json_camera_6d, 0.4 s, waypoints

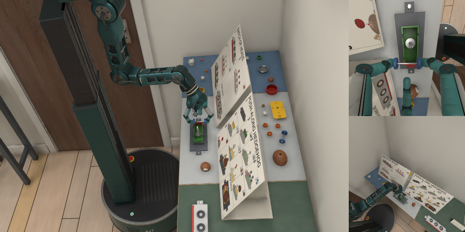R 114 7 1799, 15 67 72, -81 -34 49, 55, tips 0 -39 152, 35 20 152, -25 14 150. Base. Camera 1417, -12 -67 -73
{"arm": {"position": [0.114, 0.007, 1.799], "rotation": [-0.571, 0.658, -0.491, -0.806, -0.337, 0.486], "gripper": 0.055, "thumb": [0.000, -0.039, 0.152], "index": [0.035, 0.020, 0.152], "middle": [-0.025, 0.014, 0.150]}, "base": [0.000, 0.000, 0.000]}

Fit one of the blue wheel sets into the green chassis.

{"arm": {"position": [0.105, 0.016, 1.816], "rotation": [-0.522, 0.673, -0.525, -0.844, -0.316, 0.434], "gripper": 0.041, "thumb": [0.000, -0.031, 0.150], "index": [0.026, 0.015, 0.150], "middle": [-0.025, 0.014, 0.151]}, "base": [0.000, 0.000, 0.000]}
